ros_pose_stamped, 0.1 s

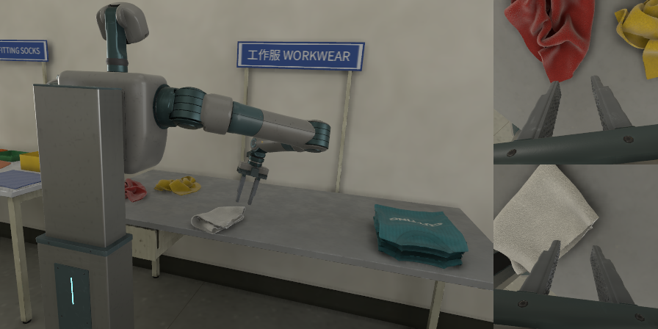R 487 -305 896, -12 21 -97, 44 -86 -24, 46. L 590 269 971, 0 0 -100, 82 -58 0, 46. Base. Camera -874 -691 1375, 94 26 -22, 28 -96 5
right_pose: {position: {x: 0.4874, y: -0.3049, z: 0.8965}, orientation: {x: -0.965, y: -0.232, z: 0.034, w: 0.117}}
right_gripper: {position: 0.0457}
left_pose: {position: {x: 0.5901, y: 0.2686, z: 0.9715}, orientation: {x: -0.889, y: -0.459, z: -0.001, w: 0.001}}
left_gripper: {position: 0.0462}
base: {forward: 0.0000, left: 0.0000, turn_left: 0.000}

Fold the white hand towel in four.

right_pose: {position: {x: 0.4596, y: -0.3011, z: 0.8947}, orientation: {x: -0.984, y: -0.147, z: 0.020, w: 0.101}}
left_pose: {position: {x: 0.5899, y: 0.2686, z: 0.9716}, orientation: {x: -0.889, y: -0.459, z: -0.001, w: 0.000}}
base: {forward: 0.0000, left: 0.0001, turn_left: 0.001}
